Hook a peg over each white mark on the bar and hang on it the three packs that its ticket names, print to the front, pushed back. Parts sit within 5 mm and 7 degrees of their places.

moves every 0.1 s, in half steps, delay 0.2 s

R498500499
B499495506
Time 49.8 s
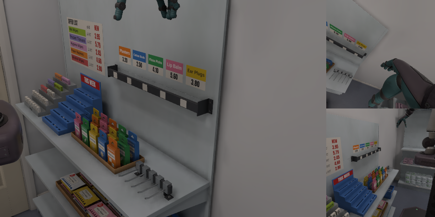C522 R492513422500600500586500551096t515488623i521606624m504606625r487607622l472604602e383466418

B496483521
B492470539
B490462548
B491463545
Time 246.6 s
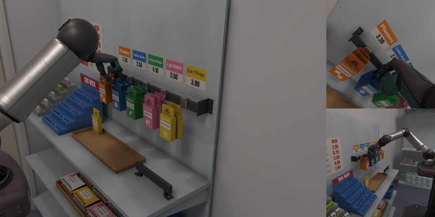C522 R455588543536593496572475565007t515536625i524558625m507558626r490540565l479539559e450530443

R496478495
R488462493t500497500i500503500m500503499
R461462492e484488505
R429476493500502500500e476490519
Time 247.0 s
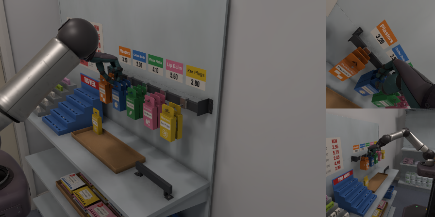C522 R455587543536593496572475565011t515534625i524560626m507559626r490540566l479539559e450530443

R398498499499502502500m500501500e467496539
R383520504499504502500e460504556
R393550521499504502500e461524575
R409578537499506502500e464544590
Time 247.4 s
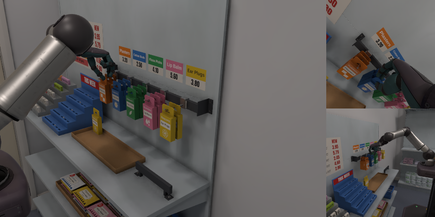C522 R445582542536593496572475564014t515533625i524561625m507561625r490540566l479539559e446528445

R426596551499506502500e465560597
R434604557499506502500e461568595
R447606562e460576590
R462604568501504503500e459580583
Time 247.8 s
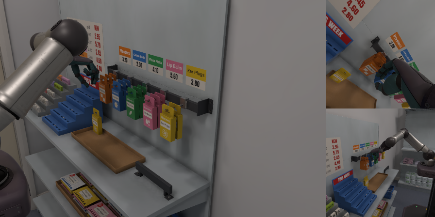C522 R428594548535594494575476562014t515533625i524561625m507562625r490540566l479539559e439534459

R493598576502504501500e465582572
R515588577502504501500e472578560
R526568565
R524546548500502500500
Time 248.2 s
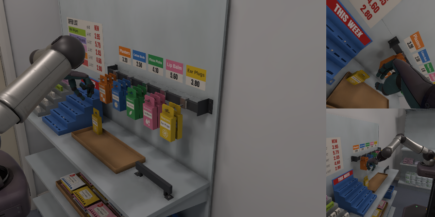C522 R421612560534594493577477560014t515533625i524561625m507562625r490540566l479539559e433547474

R517524528
hold
R504500502502500501500
hold
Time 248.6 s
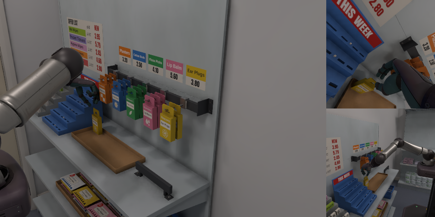C522 R425622570533594492578478559014t515533625i524561625m507562625r490540566l479539559e429556480

R500498496
hold
hold
hold
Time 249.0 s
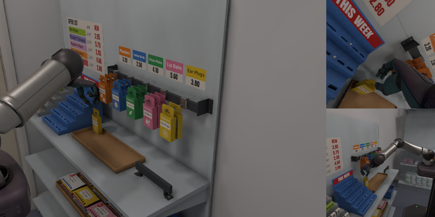C522 R425623570533594492578478559014t515533625i524561625m507562625r490540566l479539559e429556480

hold
R504512497
R507528499
R507538499
R505538498
R503526499502498501500
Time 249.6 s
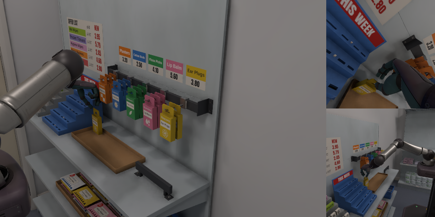C522 R426625570533594492578478559014t515533625i524561625m507562625r490540566l479539559e430557480

hold
hold
Rt500506500i500496500m500496500
hold
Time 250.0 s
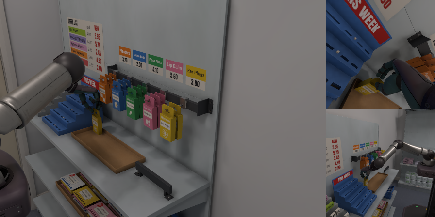C522 R427630571533594493577478559014t515533625i524561625m507562625r490540566l479539559e430559481

Rt500506500i500496500m500496500
Rt500505500i500495500m500495500
Rt500505500i500495500
Ri500495500m500495500
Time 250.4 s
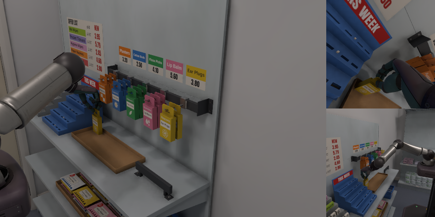C522 R427630571533594493577478559004t515538625i524557625m507558625r490540566l479539559e430559481

Rt500503499i500499500m500499500
Rt501508497i499498498m499498498r500500499l500500499
Rt501512496i499496498m499496498r500500497l501500497
Rt501513495i499494498m499495497
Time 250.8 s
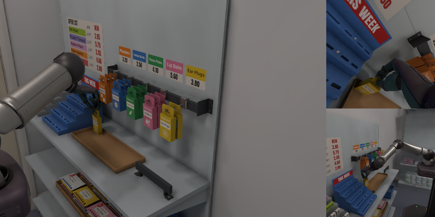C522 R427630571533594493577478559000t515540625i524555626m507555626r490540566l479539559e430559481

R498496495r500500497
R489484487i498494498m500494497r500500497l501501497e501496498
R478468479e501486494
R464448466r500500497e499470490
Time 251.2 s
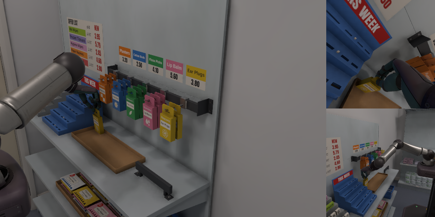C522 R427630571533594493577478559000t515542624i524554626m506555625r490540563l479539557e430559481

R455434457r500500497l500500498e497458485
R461430442497500501500
R480430429
R515440415r500501498l500501498
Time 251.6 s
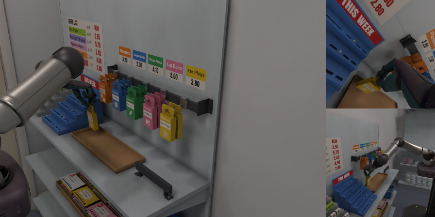C522 R420621565533594493577478559000t515541624i523554625m506555625r490540559l479540553e430555479

R548450405499498502500e562442425
R569460399498498504500e573446410
R578466397r499501499l500501499e570448402
R580468396496500503500e561448397
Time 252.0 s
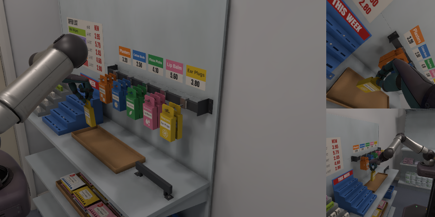C522 R423612551532594493577479560000t515541624i523554625m506555625r490541557l479541551e436544470

R580466396e554450390
R580466396496500503500r500502499e546454384
R580466396e540456378
R578468395e531460373
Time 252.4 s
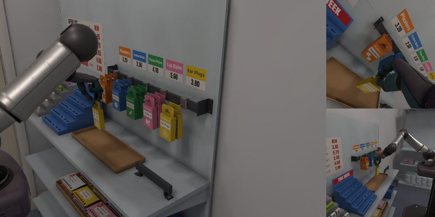C522 R437606533531595492577481561000t515541624i523554625m506555625r490542556l478541551e448535451

R578468397499498502500e524462369
R578468397496498503500e515468365
R580466396e509474363
R580466396e501482361
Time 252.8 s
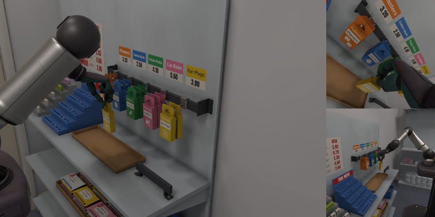C522 R451601516530595491577482561000t515541624i523554625m506555625r490543556l478542551e454527430

R580466396499500502500e496488363
R579468398499500502500e491498363
R580468396499500502500e487506365
R580468396497500501500e486516369
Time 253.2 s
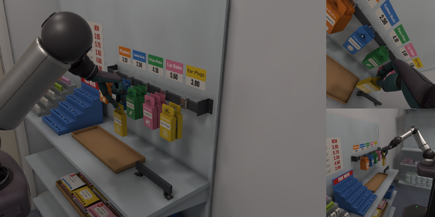C522 R465595498528595490577484562000t515541624i523554625m506555625r490543556l478542551e455523406

R579466398496500503500e482524376
R579468406e484530388
R579470418
R578476445499498502500
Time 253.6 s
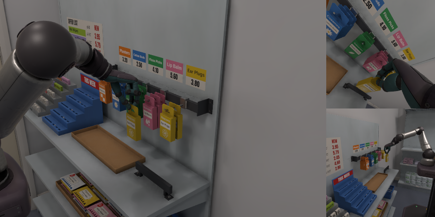C522 R479590481527596489577486562000t515541624i523554625m506555625r490543556l478542551e452526383

R577482472
R569490495
R555494503
R533496507
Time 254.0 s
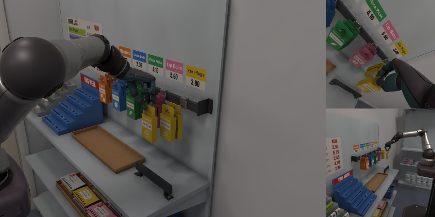C522 R492586472526596489576487563000t515541624i523554625m506555625r490543556l478542551e451530370

R514496503
hold
hold
hold
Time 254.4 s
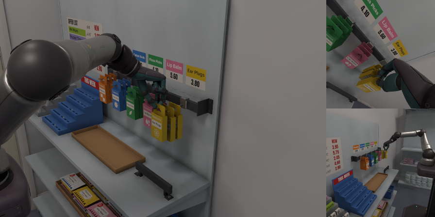C522 R498585473526596488576487563000t515541624i523554625m506555625r490543556l478542551e453532372

hold
hold
R496498500
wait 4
R508500507501498498500e511510504
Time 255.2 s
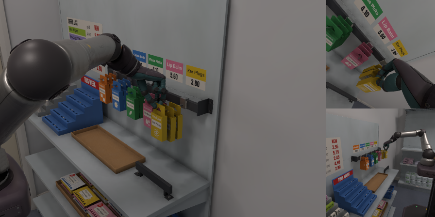C522 R498585473526596488576487563000t515541624i523554625m506555625r490543556l478542551e453532372

R516502516504498497500
R522506519t501511497
R522506519503498499500
R518506517504498497500
R516506513506500494500
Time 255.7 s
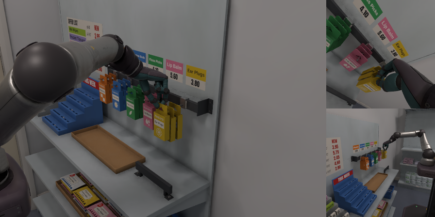C522 R501586475527596490576485564000t515541624i523554625m506555625r490543556l478542551e455533373

R508504507512500486500
R504502502518500476500e494508481
R498502499524500470500
R496502498526500469500
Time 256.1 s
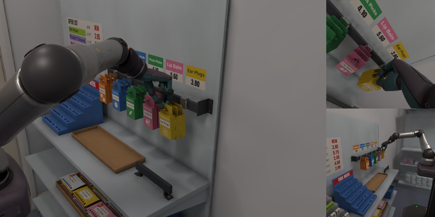C522 R504587478530595493575481563000t515541625i523554625m506555625r490543556l478542551e456534374

R496502498524500472500
R497502501520500477500
R503500504514500483500
R507500508
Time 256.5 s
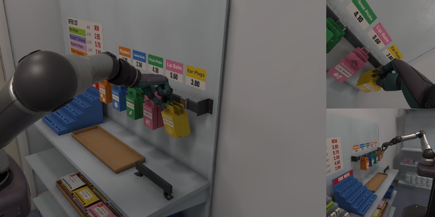C522 R505587478546589506570460559000t515541625i523554625m506555625r490543556l478542551e455536370

R508500507500500500500
R504498505493500508500
R501498503488500514500
R501498503486500517500
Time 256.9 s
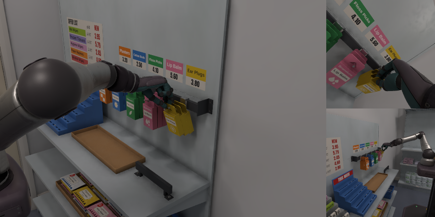C522 R506588480552585511567452557000t514541625i523554625m506555625r490543556l478542551e457539369

R501498503486498517500
R499498502491498513500t501509497i500496498m500496498
R497498501493500508500t500503499i500499499m500499499
Rt500499500i500501500m500501500
